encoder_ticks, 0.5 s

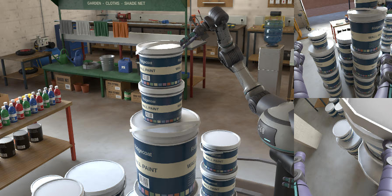R joints 159 43 81 71 93 97 -33, 336 -274 1803, 82 -13 -56, -38 -86 -35, 83, tips 0 -50 96, 8 49 97, -8 49 97. L joints 161 35 -61 115 54 -102 -82, 219 301 1511, 48 -87 -7, -86 -46 -20, 83, tips 0 50 96, 8 -49 97, -8 -49 97. Torso joints 759. Camera 809 1012 2056, -23 -92 -33, -97 25 -4
3857,2541,2968,2855,3102,3148,1668,83,0,-50,96,8,49,97,-8,49,97,3884,2444,1357,3360,2665,886,1120,83,0,50,96,8,-49,97,-8,-49,97,759

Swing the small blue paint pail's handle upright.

3877,2542,2973,2747,3060,3094,1555,83,0,-50,96,8,49,97,-8,49,97,3884,2444,1357,3361,2665,886,1120,83,0,50,96,8,-49,97,-8,-49,97,759
